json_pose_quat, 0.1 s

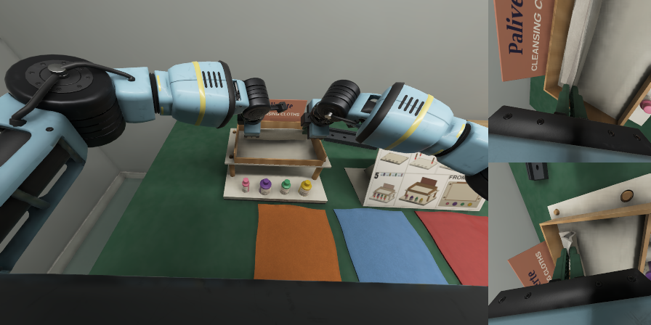R 648 -211 1014, 57 -1 -82, -82 1 -57, 4. L 651 -14 1016, 57 0 -82, -82 1 -57, 4. Base. Camera 161 2 1372, 67 1 -74, 2 -100 0
{"right": {"position": [0.648, -0.211, 1.014], "rotation": [0.212, -0.670, 0.679, -0.214], "gripper": 0.004}, "left": {"position": [0.651, -0.014, 1.016], "rotation": [0.213, -0.670, 0.679, -0.213], "gripper": 0.004}, "base": [0.000, 0.000, 0.000]}

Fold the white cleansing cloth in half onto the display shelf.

{"right": {"position": [0.638, -0.212, 1.006], "rotation": [0.212, -0.670, 0.679, -0.215], "gripper": 0.000}, "left": {"position": [0.641, -0.013, 1.008], "rotation": [0.214, -0.669, 0.679, -0.213], "gripper": 0.003}}
